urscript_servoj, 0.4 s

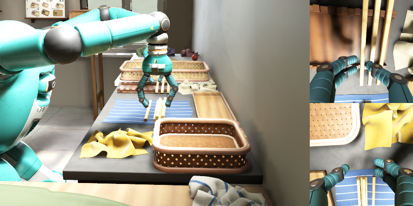R joints 121 69 -74 89 101 -96 -131, 572 -223 96, 0 0 -100, -100 1 0, 49, tips 0 -34 146, 12 33 147, -12 33 147. L joints 134 83 -100 102 -77 77 44, 548 287 59, 9 0 -100, 100 -1 9, 15, tips 0 17 146, 12 -16 146, -12 -15 147. Torso joints 328. Base. Camera 609 -1269 391, -4 96 -27, 100 4 0
servoj([2.1117, 1.2045, -1.2880, 1.5563, 1.7547, -1.6790, -2.2921]) # right
rq_move(155) # right
set_thumb([0.000, -0.034, 0.146]) # right
set_index([0.012, 0.033, 0.147]) # right
set_middle([-0.012, 0.033, 0.147]) # right
servoj([2.3336, 1.4505, -1.7479, 1.7819, -1.3410, 1.3432, 0.7640]) # left
rq_move(224) # left
set_thumb([0.000, 0.017, 0.146]) # left
set_index([0.012, -0.016, 0.146]) # left
set_middle([-0.012, -0.015, 0.147]) # left
set_torso([0.328])
set_base([0.000, 0.000, 0.0000])

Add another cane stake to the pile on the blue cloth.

rq_move(154) # right
servoj([2.2800, 1.5071, -1.7530, 1.7550, -1.3623, 1.3158, 0.6753]) # left
set_thumb([0.000, 0.016, 0.146]) # left
set_middle([-0.012, -0.016, 0.147]) # left
